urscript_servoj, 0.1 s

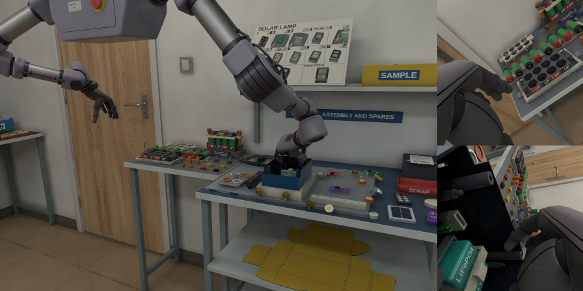R joints -11 40 81 103 -48 -134, 412 -418 103, 65 0 -76, 13 99 11, 42, tips 15 7 124, 24 84 125, 5 44 74, -11 40 66, -27 38 59. L joints -53 51 136 0 -46 51, 274 360 248, 0 0 -100, -100 0 0, 96, tips 15 12 123, 26 -105 124, 5 -106 125, -16 -106 122, -40 -102 103. Torso joints 639. Base. Camera -745 -742 451, 86 46 -23, 47 -88 -3
servoj([-0.1911, 0.7040, 1.4130, 1.8061, -0.8402, -2.3459]) # right
rq_move(143) # right
set_thumb([0.015, 0.007, 0.124]) # right
set_index([0.024, 0.084, 0.125]) # right
set_middle([0.005, 0.044, 0.074]) # right
set_ring([-0.011, 0.040, 0.066]) # right
set_little([-0.027, 0.038, 0.059]) # right
servoj([-0.9185, 0.8985, 2.3687, 0.0070, -0.8020, 0.8935]) # left
rq_move(0) # left
set_thumb([0.015, 0.012, 0.123]) # left
set_index([0.026, -0.105, 0.124]) # left
set_middle([0.005, -0.106, 0.125]) # left
set_ring([-0.016, -0.106, 0.122]) # left
set_little([-0.040, -0.102, 0.103]) # left
set_torso([0.639])
set_base([0.000, 0.000, 0.0000])

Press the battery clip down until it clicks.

servoj([-0.1427, 0.6895, 1.4317, 1.6220, -0.9304, -2.0570]) # right
rq_move(181) # right
set_thumb([0.015, 0.018, 0.124]) # right
set_index([0.023, 0.073, 0.125]) # right
set_ring([-0.012, 0.040, 0.066]) # right
servoj([-0.9190, 0.8999, 2.3685, 0.0065, -0.8016, 0.8953]) # left
set_base([0.000, 0.000, -0.0001])
